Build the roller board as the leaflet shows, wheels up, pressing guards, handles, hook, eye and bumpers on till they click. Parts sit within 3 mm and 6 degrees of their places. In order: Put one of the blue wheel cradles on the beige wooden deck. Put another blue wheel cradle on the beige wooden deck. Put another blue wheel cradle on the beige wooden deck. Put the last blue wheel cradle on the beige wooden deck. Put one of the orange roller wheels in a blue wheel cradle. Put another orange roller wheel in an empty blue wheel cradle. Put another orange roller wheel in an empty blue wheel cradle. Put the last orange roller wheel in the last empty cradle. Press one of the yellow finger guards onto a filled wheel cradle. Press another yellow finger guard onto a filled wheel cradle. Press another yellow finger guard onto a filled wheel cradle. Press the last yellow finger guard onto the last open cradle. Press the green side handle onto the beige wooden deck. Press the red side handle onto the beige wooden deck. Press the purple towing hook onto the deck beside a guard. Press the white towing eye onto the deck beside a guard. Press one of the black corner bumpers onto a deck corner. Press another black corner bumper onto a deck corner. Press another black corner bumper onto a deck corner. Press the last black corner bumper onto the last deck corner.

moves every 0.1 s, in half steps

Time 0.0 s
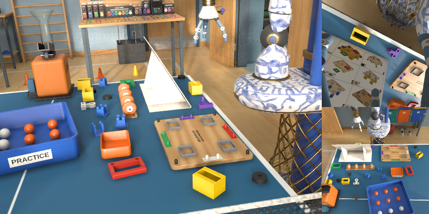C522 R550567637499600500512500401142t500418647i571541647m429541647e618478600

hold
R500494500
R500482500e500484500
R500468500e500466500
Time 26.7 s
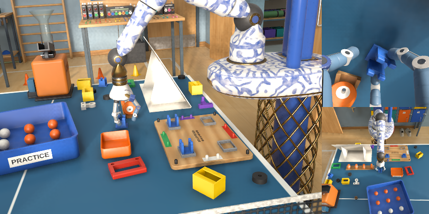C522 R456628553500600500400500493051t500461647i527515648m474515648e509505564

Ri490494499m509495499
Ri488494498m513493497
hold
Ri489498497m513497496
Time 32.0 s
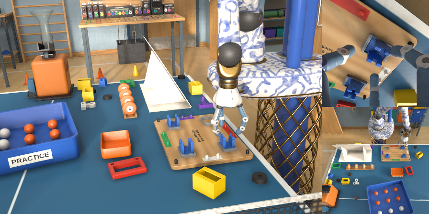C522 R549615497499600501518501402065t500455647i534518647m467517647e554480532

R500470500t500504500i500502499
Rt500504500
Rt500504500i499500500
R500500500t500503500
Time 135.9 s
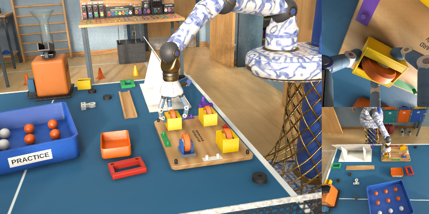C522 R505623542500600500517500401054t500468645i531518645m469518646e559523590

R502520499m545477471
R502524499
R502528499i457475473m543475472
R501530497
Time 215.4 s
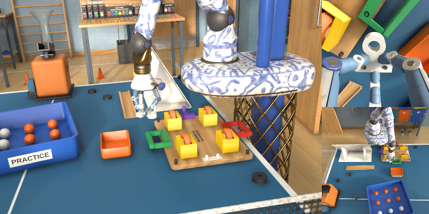C522 R482611529499600501404499473020t500482644i513505644m480511646e513477553

R575488422499530498500
R573488423500530500500
R573488423500530500500
R575488422500528500500
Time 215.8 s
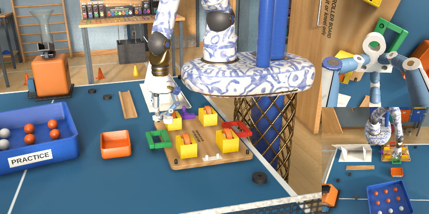C522 R498609512500600501400500495020t500482644i513505644m480511646e526476543

R575488422497528499500
R575488422497526499500t500527483i462488468m541474462
R572486422500524500500
R574490420500524500500
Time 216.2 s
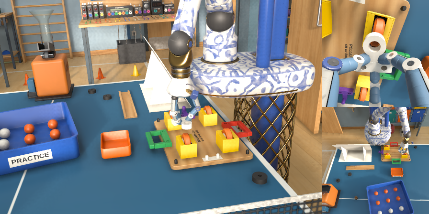C522 R515606495500600500401500514020t500482644i512505644m479510646e539477536

R575496422500524500500
R571514427499522498500
R564540434497518499500
R547554451498514501500
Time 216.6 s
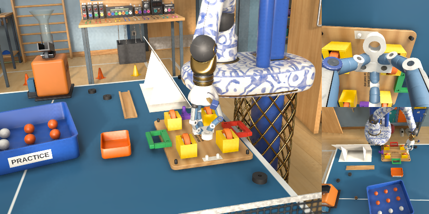C522 R529608481500600501404500529020t500482644i512505644m479510646e550484527

R525556473500508500500
R508542490499504498500i463489469m542475461
R500522500
R498504501
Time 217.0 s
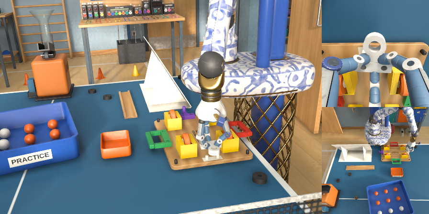C522 R534618476500600501406500534020t500482644i512505644m479510646e551491522

hold
R500498500498500501500
hold
hold
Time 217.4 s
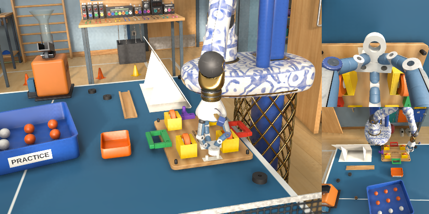C522 R534618476500600500406500534020t500482644i512505644m479510646e551490522

R504510499502496499500
R511522498504494499500t499526484i463489470
R511528498504492499500
R504526499504492499500
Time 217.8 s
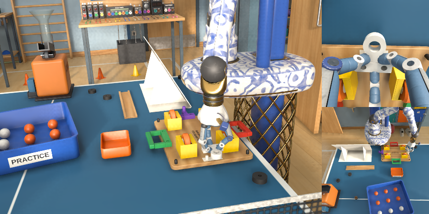C522 R536622476500600502405499531020t500482644i512505644m479510646e552494520

R498526501
R500526500
R501522502
R500516500
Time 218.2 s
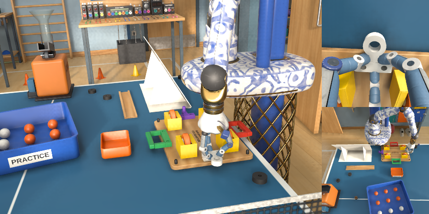C522 R536627476500600504404499529020t500482644i512505644m479510646e551498517

Rt499526484i463490471m542475460
R500502500
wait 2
R500504500
R500508500
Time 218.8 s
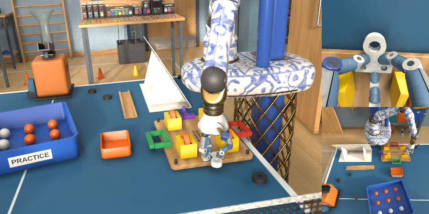C522 R535628476500600503404499529020t500482644i512505644m479510646e551498517

R500514500
R500518500
R500522500t500528481i465481466m542477465
R500526500
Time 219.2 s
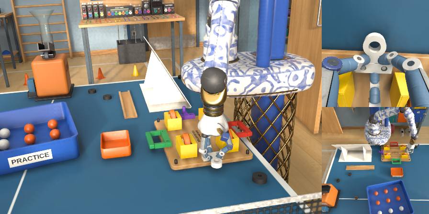C522 R535629476500600503404499529020t500483643i512505644m479510645e551499516

R500530500
R500532500
R499502498t500528482i465482468
hold
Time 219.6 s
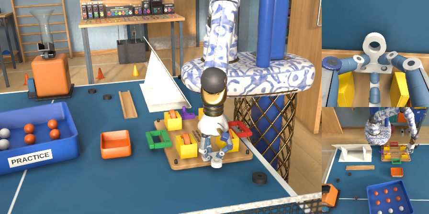C522 R535629476500600503404499529020t500483643i512505643m479510645e551499517

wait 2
R501504497
hold
R502504499
R500502500
R500500500
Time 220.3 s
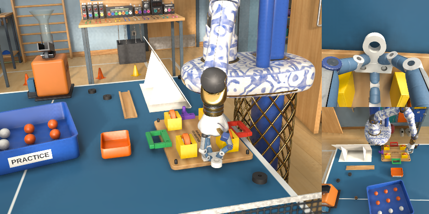C522 R535629476500600503404499529020t500483643i512505643m479510645e551499517

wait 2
Rt500517492i478488485m527485485
Rt500502499i497499499m503498499
Rt500499500i501500500m499500500
Rt500499500i501501500
Rt500499500i502501500m500500499
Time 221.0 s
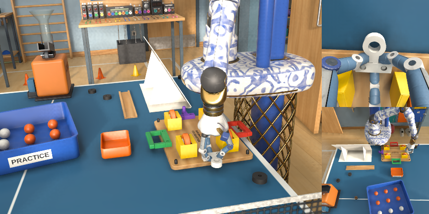C522 R535629476500600503404499529025t500480644i514506644m477512646e551499517

Rt500498500i502501500m499501500
Rt500489501i512507501m494504500
Rt500483502i518512502m491507501
Rt500485502i514509502m493505501
Rt500495501i506505501m498502500
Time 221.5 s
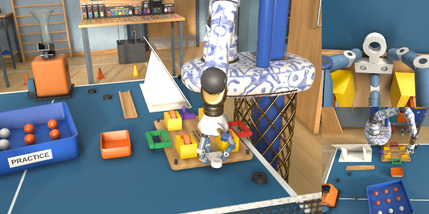C522 R536629476500600503404499529053t500465646i529516646m469517646e551499517

R503488498
R508466494t500502501m501500500
R524454481500502500500
R549458459498504501500
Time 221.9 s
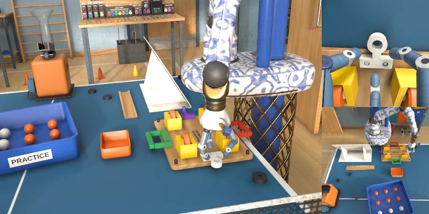C522 R538623474500600503404499530054t500465647i530517646m470517646e553495518

R570470440498506501500
R579482434498506501500
R580496433497506499500
R579510434496506501500
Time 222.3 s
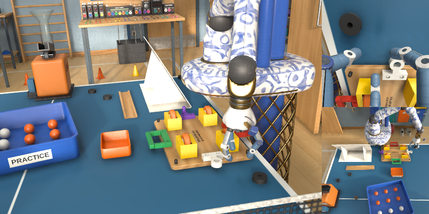C522 R554619461500600502406499534053t500465647i530517646m470517646e564499517

R567524445496506501500
R543536463
R519534482
R505518494
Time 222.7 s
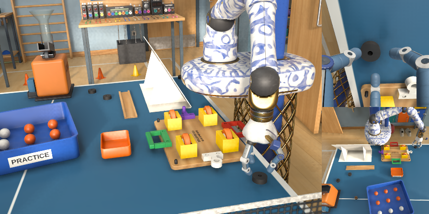C522 R564625452499600501407499536053t500465647i530517646m470517646e570509513

hold
R500500500
hold
R503504501
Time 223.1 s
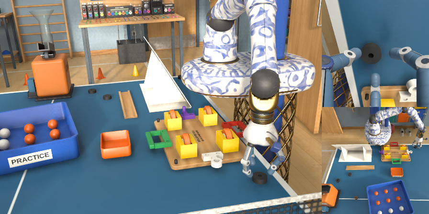C522 R565626452500600500407500536053t500465647i530517646m470517646e570509513

R510514500
R513520501499502498500
R507522500
R501518502
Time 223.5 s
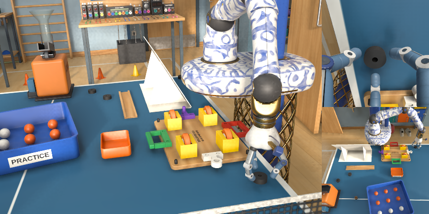C522 R567629452500600500407500537053t500465647i530517646m470517646e571511512

R500514500
R500510500
hold
hold
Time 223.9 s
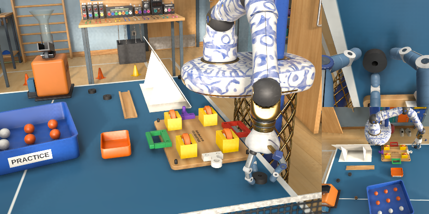C522 R566632452500600500407500537053t500465647i530517646m470517646e571513511

R500500500
hold
Rt500505500i496498500m504498500
hold
Rt500506500m504498500
Rt500505500i497498500m504498500
